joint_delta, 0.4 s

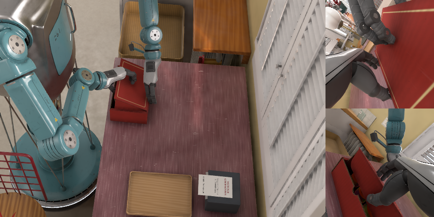R joints 41 34 -95 122 -21 -58 73, 332 7 878, 28 23 -93, 73 58 36, 54, tips 17 12 124, 21 83 125, 4 80 125. L joints 85 20 -132 86 9 1 55, 444 24 834, 21 -10 -97, -3 99 -11, 75, tips 15 -3 125, 20 -92 126, 4 -93 125. Torso joints 380. Base. Camera 513 -1057 2224, -1 59 -81, 99 11 6

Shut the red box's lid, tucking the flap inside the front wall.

R528476492501584446479501t498500500i501500500m500501500 L501500499502500499500502t500501500i501499500m500500500
